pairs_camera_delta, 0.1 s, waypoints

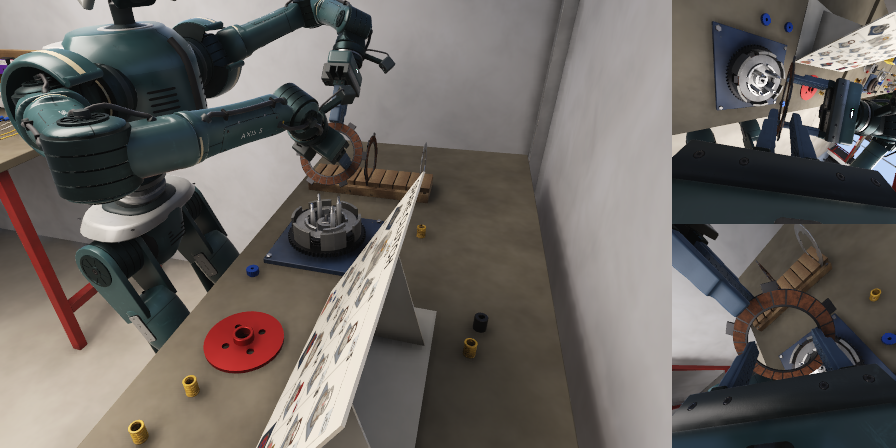R -12 -145 869, 26 16 95, 75 58 -30, 74. L 2 -215 887, -17 98 -12, -25 -16 -95, 17. Base. Camera 531, -3 -85 -52

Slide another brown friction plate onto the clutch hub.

R: position x=-5 y=+29 z=+6 rotation rx=-17.6 ry=-8.2 rz=-3.7 grip=+4 | L: position x=+42 y=-17 z=+34 rotation rx=+4.0 ry=+17.0 rz=+1.9 | base forward=-1 left=+0 turn_left=+0.0
